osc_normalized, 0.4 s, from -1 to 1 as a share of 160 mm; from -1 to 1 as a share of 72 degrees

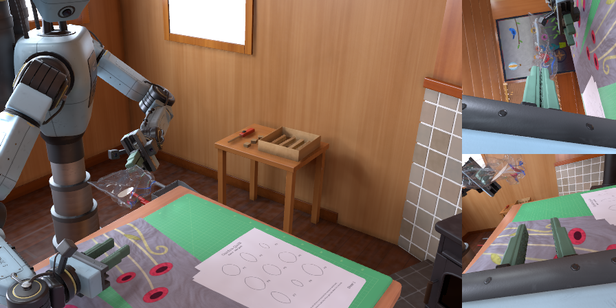R 190 -526 70, 64 76 -3, 76 -64 0, 34. L 217 -301 148, -17 -98 8, 42 -15 -89, 2. Camera 311 -1371 661, 13 90 -42, 99 -13 1

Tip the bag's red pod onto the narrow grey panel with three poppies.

[0.000, 0.000, 0.000, 0.000, 0.000, 0.000, 0.38, -0.007, 0.001, 0.028, -0.077, -0.085, 0.014, 1.00]
